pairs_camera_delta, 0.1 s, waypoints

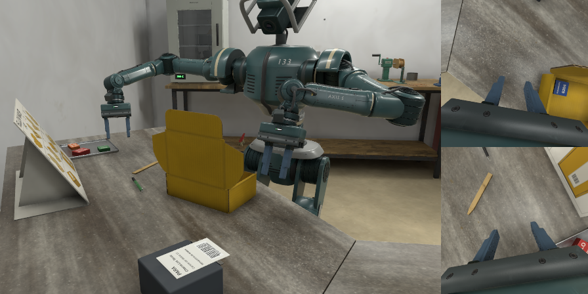R -397 -47 1412, 11 99 -8, -97 9 -23, 64. L 135 63 921, -21 98 -2, -82 -16 55, 40. Base. Camera 466, -1 -96 -30

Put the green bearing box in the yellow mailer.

R: position x=-69 y=-16 z=+69 rotation rx=-0.1 ry=-11.0 rz=-3.3 | L: position x=+0 y=-1 z=+0 | base forward=+0 left=+0 turn_left=-0.1
